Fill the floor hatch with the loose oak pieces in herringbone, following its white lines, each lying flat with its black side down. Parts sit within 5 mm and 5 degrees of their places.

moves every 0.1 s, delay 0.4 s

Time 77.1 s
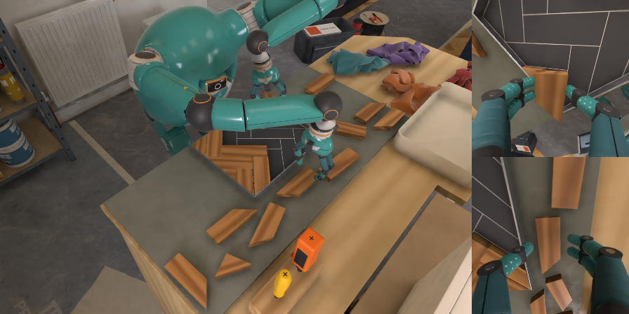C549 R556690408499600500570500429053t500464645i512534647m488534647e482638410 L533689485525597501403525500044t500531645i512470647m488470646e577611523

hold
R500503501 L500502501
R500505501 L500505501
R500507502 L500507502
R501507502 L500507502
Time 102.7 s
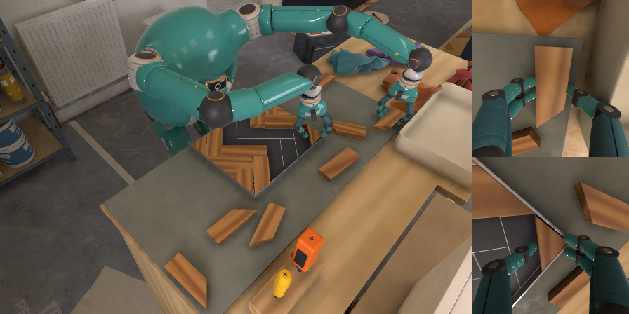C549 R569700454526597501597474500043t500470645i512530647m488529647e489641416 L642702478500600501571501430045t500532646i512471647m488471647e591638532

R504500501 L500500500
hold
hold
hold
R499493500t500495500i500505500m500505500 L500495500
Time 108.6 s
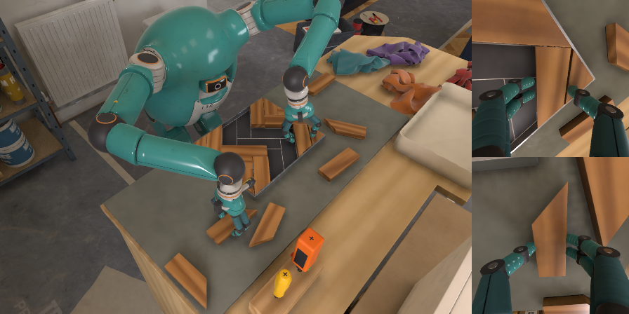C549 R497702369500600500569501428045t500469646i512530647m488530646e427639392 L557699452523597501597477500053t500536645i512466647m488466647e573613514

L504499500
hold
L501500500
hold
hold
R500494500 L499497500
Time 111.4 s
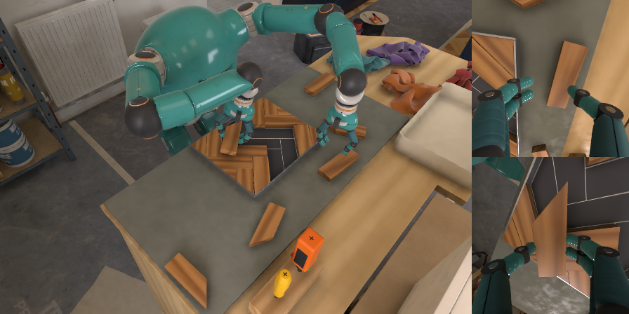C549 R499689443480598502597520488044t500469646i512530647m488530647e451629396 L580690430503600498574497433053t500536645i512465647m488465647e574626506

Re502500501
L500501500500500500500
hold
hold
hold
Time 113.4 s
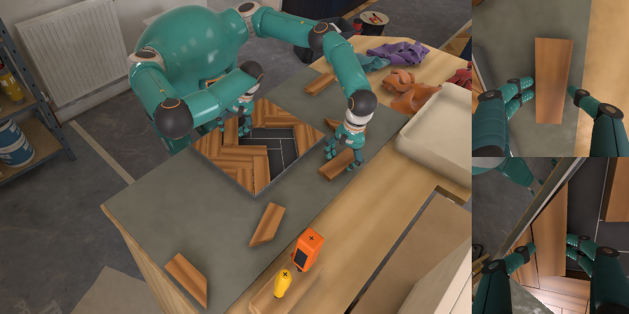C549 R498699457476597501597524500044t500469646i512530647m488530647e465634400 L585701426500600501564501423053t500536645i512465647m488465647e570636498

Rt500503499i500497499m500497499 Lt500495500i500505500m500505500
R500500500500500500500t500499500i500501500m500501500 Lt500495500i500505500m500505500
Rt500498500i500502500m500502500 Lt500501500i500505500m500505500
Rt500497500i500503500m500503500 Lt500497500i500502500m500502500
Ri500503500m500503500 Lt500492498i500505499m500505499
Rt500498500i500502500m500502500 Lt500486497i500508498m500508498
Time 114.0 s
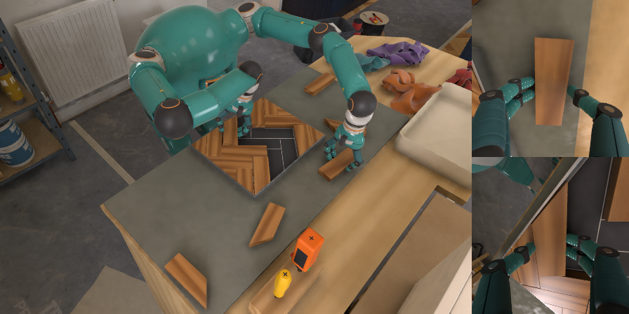C549 R497699457476597500597524501045t500468645i512531647m488530647e465634400 L585702426500600501564501423049t500533646i512468647m488468647e570637498

Lt500485496i500509497m500510497
Lt500485497i500510498m500511498
R498499500
R496499500
R496499500 Li500511498
R497499500
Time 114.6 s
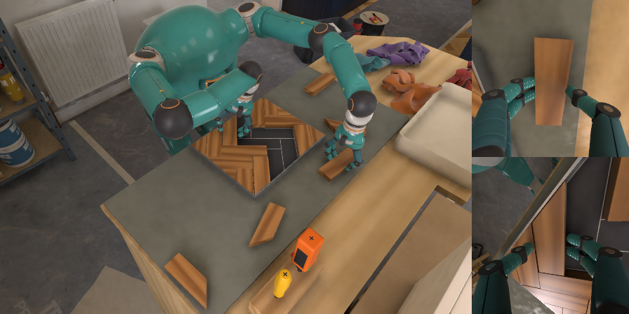C549 R497699457476597501597524500052t500465646i512534647m488534646e464634400 L585702426500600501564501423044t500531645i512470646m488470647e570637498

hold
R499500500
hold
hold
R501494500 L500497500
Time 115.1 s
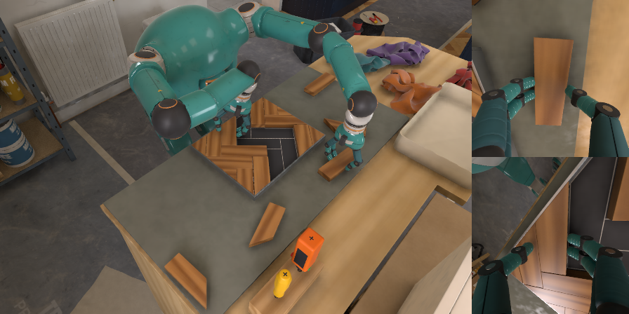C549 R496698457476597501597524500053t500465646i512534647m488534647e463634399 L585702426500600501564501423044t500531646i512470647m488470647e570637498

R503487499500501500500 L500494500
R503481494500503500500e492487500 L500489500
R502478487500506499500 L500486500
R498483474500512498500 L499482500501501500500
R494491462500517498500 L498480500501502500500
R490498453500522498500 L495483502501504501500
R489500450499524498500e448501491 L493486505501504501500
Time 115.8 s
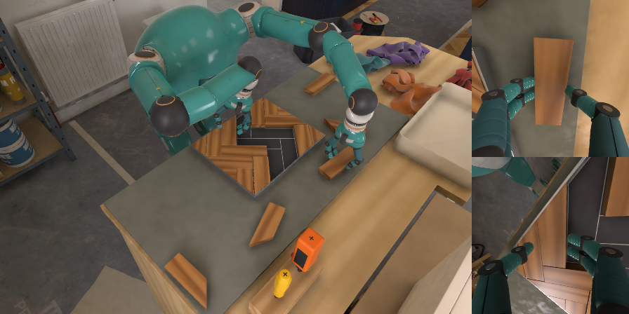C549 R497694456476597501597524498053t500465646i512535647m488535647e462631400 L585699426500600501564501423044t500531646i512470647m488470647e570636498

R489500449499526498500e451499496 L488491508502505501500
R489499449498527497500 L484495511502506502500
R488500449498527498500 L480497513502507502500
R488500449498528498500 L477499515503508502500
R489500449497529498500 L475500517503509502500e506490510
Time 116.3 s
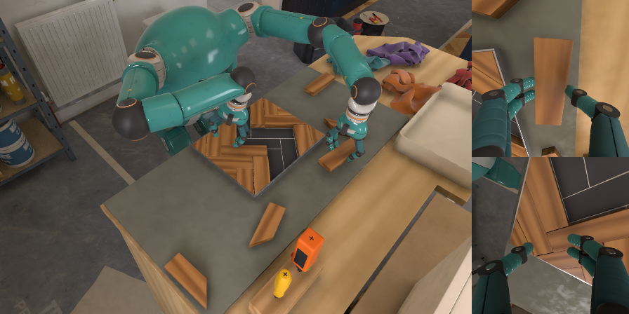C549 R494689435481598508592520466053t500465646i512535647m488535647e440630394 L584690427499600502560502420044t500531646i512470647m488470647e569631499

R489500449497529498500 L474500518504510502500
R489500449497529498500 L473500519504511502500
R489500449496530499500 L472500518504511502500
R489500450496530499500 L472499518504511502500
R489500449496529500500 L473499518504511502500
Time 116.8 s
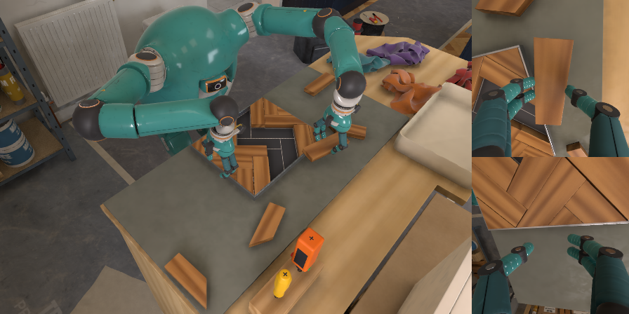C549 R488689407491599512563515423053t500465646i512535647m488535647e419631395 L572689434497600507548508413044t500531646i512470647m488470647e573627505

R489500449497529500500e499498501 L473500518504511502500
R490500450497529500500e502499500 L473500518505511501500
R489499450496528500500 L473500518505510501500
R489500449496527501500 L472500518504510501500
R490500449497526501500 L473502517504509501500e496494499
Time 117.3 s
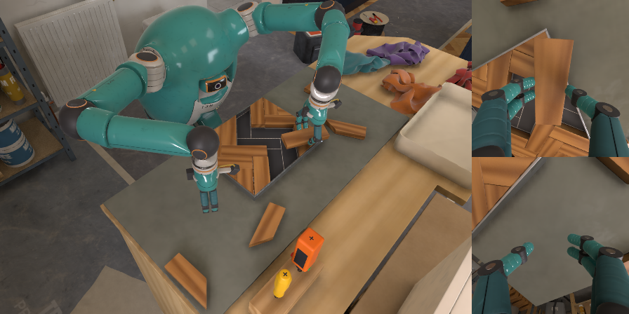C549 R482689379499600509512509401053t500465646i512535647m488535647e411632396 L557689444496599515529515406044t500531646i512470647m488470647e575623509

R491501450497525501500 L476503516503508501500
R491504454497522502500 L480504513503507501500
R492507459498518502500 L484505510502505500500
R495509470498513501500 L489506507502504500500
R498509482498509501500 L493505504
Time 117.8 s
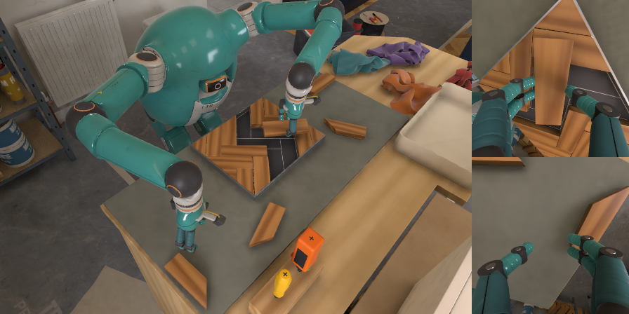C549 R476689351501600504460504408053t500465646i512535647m488535647e416633395 L542689454498597523510523403044t500531646i512470647m488470647e574621509

R500505491 L497503502501501501500
R501502497499501500500 L499501501
hold
hold
L500500500
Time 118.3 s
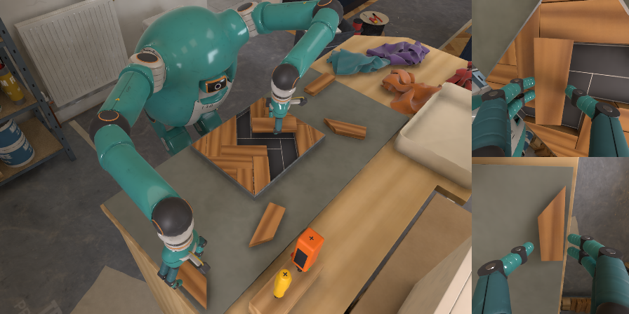C549 R472692332499600501434500425053t500465646i512535647m488535647e429637392 L535692459500596526502526404044t500531646i512470647m488470647e572621507

hold
hold
R500503501 L500506500498500500500
R500507501 L499511500497500500500
R500511501 L499511501498500500500
R501513501 L500508500
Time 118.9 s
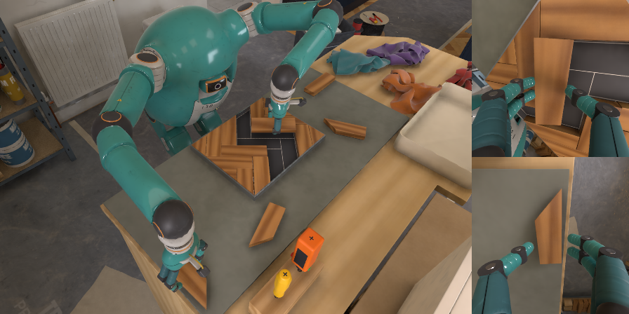C549 R472693331499600500433499426053t500465646i512535647m488535647e429637392 L534693459499596527501527404044t500531646i512470647m488470647e572622507

R501512500 L501506500
R500511500 L500505500
R500509500 L501504501
R500507500 L502503502
R500504500
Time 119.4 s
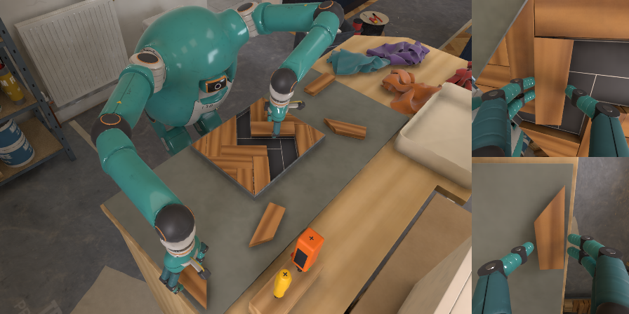C549 R472698332499600500433499425053t500465646i512535647m488535647e428639392 L534697459499597524501524403044t500531646i512470647m488470647e574623507

hold
hold
Rt500504500i500496500m500496500 L500500500t500490498i500508499m500509498
Rt500505500i500495500m500495500 Lt500497499i500503499m500503499
Rt500505500i500495500m500495500 Lt500501500i500499500m500499500
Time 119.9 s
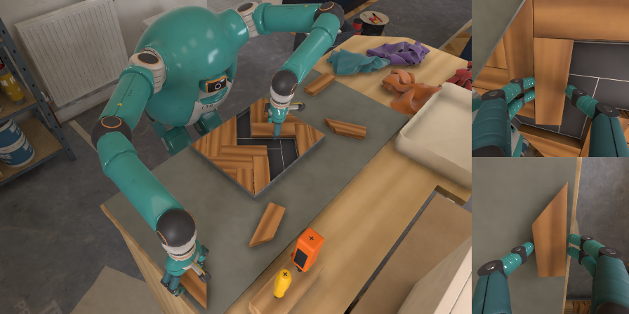C549 R472702332499600500433499425053t500465646i512535647m488535647e428641392 L535699460499597524501524403044t500531646i512470647m488470647e574624508

Rt500501500i500495500m500495500 Lt500502500i500498500m500498500
Rt500504499i500498499m500498499 Lt500503500i500496500m500496500
Rt500509498i500494499m500494499 Li500497500
Rt500515496i500491498m500491498
Ri500490498m500490498 Lm500499500
Rt500514497i500489498m500489498
L500500502
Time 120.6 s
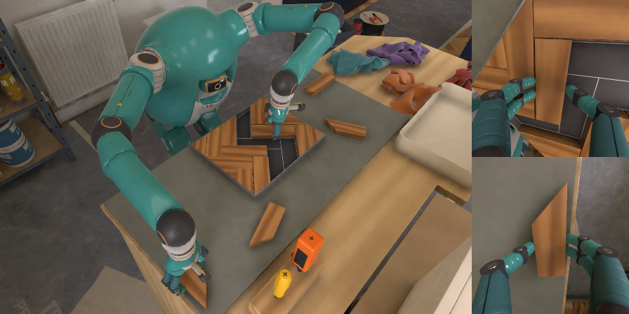C549 R472701332499600500433499425047t500467646i512531647m488531647e428641392 L535699460499597524501524403049t500534646i512468647m488468647e574624508

L500499504
L500499504
L500499503
hold
L500500501
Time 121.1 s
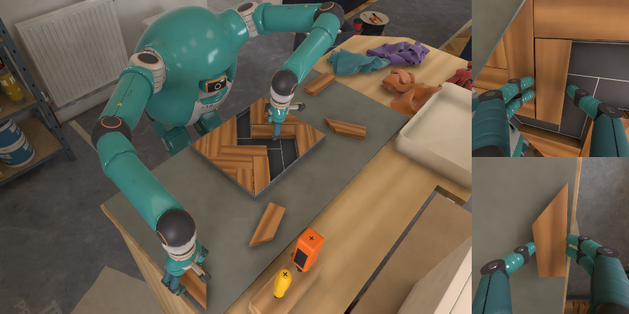C549 R472702332499600500433499425044t500469645i512531647m488530646e428641392 L535699460499597524501524403052t500535646i512466647m488466647e574624508

L500500501t500499500
hold
R500499500
R500494500 L500497500
R500486500 L500494499
R500477502501501500500 L500490498
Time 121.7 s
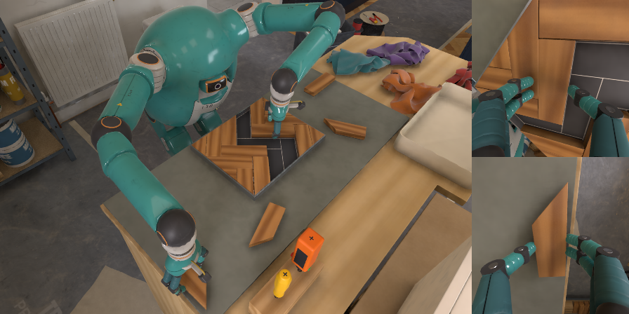C549 R472702332499600500433499425044t500469645i512530647m488530647e428641392 L535699462499597524501524403053t500536646i512466647m488466647e575624509

R503472505501502500500 L501487497
R509477513501504499500e497486503 L504485497
R516486523501505499500 L508485497499501500500
R522493533501507499500 L511488498498502500500
R527498541502508499500 L515492499498502500500
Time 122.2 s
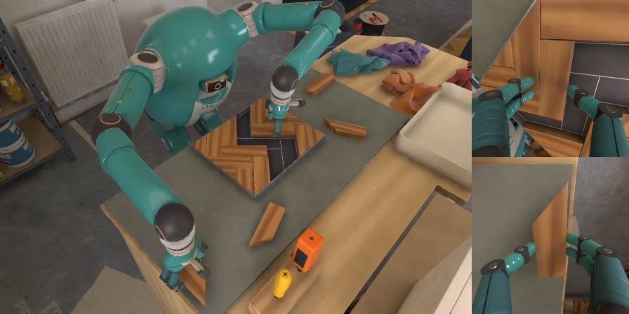C549 R472694332500600500432500426044t500469645i512531647m488530647e428639392 L535695461499597524501524403052t500535646i512466647m488466647e575623509

R530499544502509498500 L519495500498502500500
R531500545502510497500 L523498502498503500500
R530500545502510497500 L527500503498504500500
R530499545502510498500e505493501 L530500503497504500500
R531499545502511498500 L533500503497504500500
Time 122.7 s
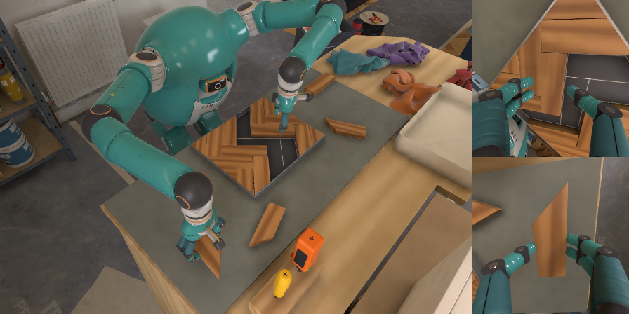C549 R483689349502600502424503435044t500469645i512531647m488530647e424634393 L541689460500598522498522402052t500535646i512466647m488466647e576620512

R530500545502511497500 L533500503497505500500e509500518
R530500544502511497500 L533500503496505500500
R530499544502511497500 L532500503496505500500
R530499545502511497500 L533500503496505500500
R530500545502511497500e519495501 L533500502496505500500
